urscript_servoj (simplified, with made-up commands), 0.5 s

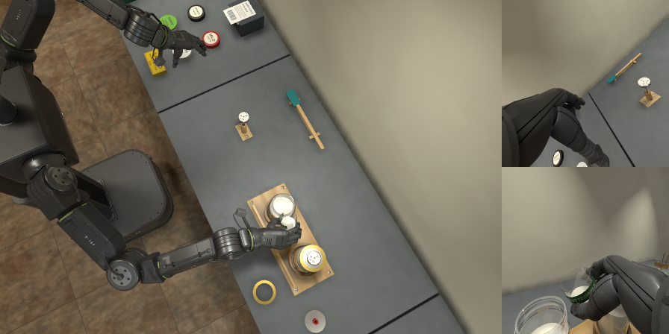R joints 31 69 -12 77 57 -37 54, 616 -584 1016, 68 24 -69, 60 -73 34, 42, tips 12 13 104, 17 67 105, 3 68 105, -11 67 102, -23 64 92. L joints 131 12 -115 85 97 -67 70, 569 -11 1110, 0 0 -100, -100 0 0, 81, tips 13 10 103, 18 -89 104, 3 -90 105, -11 -90 102, -24 -88 86. Torso joints 654. Base. Camera 460 -644 2009, 13 25 -96, 89 -45 0
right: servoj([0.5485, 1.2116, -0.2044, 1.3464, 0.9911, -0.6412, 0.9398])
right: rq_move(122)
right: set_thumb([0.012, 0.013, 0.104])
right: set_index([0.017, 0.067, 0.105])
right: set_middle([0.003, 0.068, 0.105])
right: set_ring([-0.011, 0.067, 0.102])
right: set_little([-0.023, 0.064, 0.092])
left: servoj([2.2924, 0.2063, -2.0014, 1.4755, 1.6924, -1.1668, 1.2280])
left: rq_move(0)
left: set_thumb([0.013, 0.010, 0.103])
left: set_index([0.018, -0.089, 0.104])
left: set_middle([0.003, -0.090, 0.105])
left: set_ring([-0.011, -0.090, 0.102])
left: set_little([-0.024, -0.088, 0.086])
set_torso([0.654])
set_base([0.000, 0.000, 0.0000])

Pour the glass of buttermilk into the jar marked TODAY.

right: servoj([0.5833, 1.2041, -0.2589, 1.4133, 0.7589, -0.6901, 0.9429])
right: rq_move(169)
right: set_thumb([0.014, 0.040, 0.097])
right: set_index([0.017, 0.052, 0.102])
right: set_middle([0.003, 0.059, 0.103])
right: set_ring([-0.010, 0.063, 0.101])
set_base([0.000, 0.000, 0.0002])
